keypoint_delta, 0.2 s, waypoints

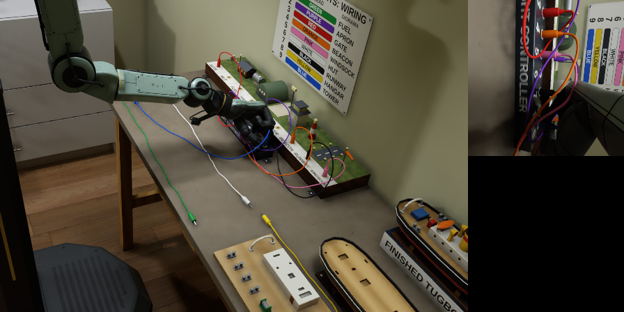R 191 873 1226, 65 60 -48, 63 -7 77, 0, tips 16 43 128, 25 66 132, 8 54 76, -13 51 68. Base. Camera 916, 6 60 79, 99 -10 0

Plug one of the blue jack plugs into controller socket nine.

R499506499498502499498502499t508517491i504482488m500500500r500500500
